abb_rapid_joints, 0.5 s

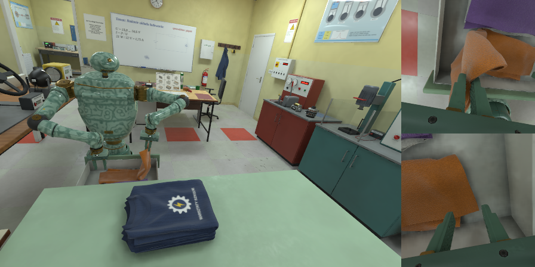R joints 78 16 -101 97 -140 87 61, 410 -12 707, -2 5 -100, 0 -100 -5, 43. L joints 105 66 -107 120 -115 84 28, 435 276 850, 0 -13 -99, -2 -99 13, 9. Torso joints 246. Base. Camera 1473 283 1459, -87 28 -41, 25 96 13
T_ROB_R: MoveAbsJ [78.1,15.7,-101.3,97.3,-139.8,87.3,61.1], vmax, fine, tool0;
T_ROB_R: g_MoveTo 43.0;
T_ROB_L: MoveAbsJ [105.3,65.7,-107.4,119.6,-115.4,83.8,27.6], vmax, fine, tool0;
T_ROB_L: g_MoveTo 8.9;
Set_torso [246.3];
Set_base [0.0,0.0,0.0];

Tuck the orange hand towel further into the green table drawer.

T_ROB_R: MoveAbsJ [74.2,14.2,-101.8,92.2,-138.9,84.5,59.3], vmax, fine, tool0;
T_ROB_L: g_MoveTo 4.8;
